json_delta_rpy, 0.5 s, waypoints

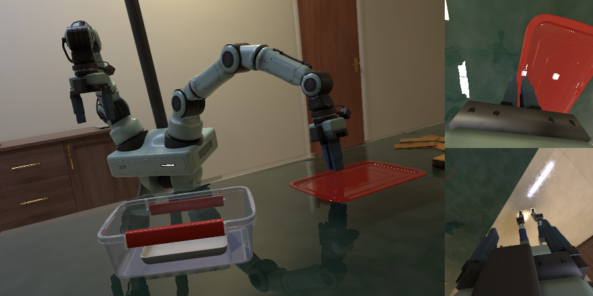R 356 72 262, 0 0 -100, 0 -100 0, 94. L 239 720 58, 14 15 -98, 69 69 20, 12. Camera 1218 794 330, -91 -36 -19, -34 93 -13

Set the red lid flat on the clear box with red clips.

{"right": {"position": {"x": 0.0, "y": -0.1, "z": 0.0}}, "left": {"position": {"x": 0.0, "y": 0.0, "z": 28.0}, "rotation": {"roll": 0.0, "pitch": -0.1, "yaw": 0.0}, "grip": 0.00}}
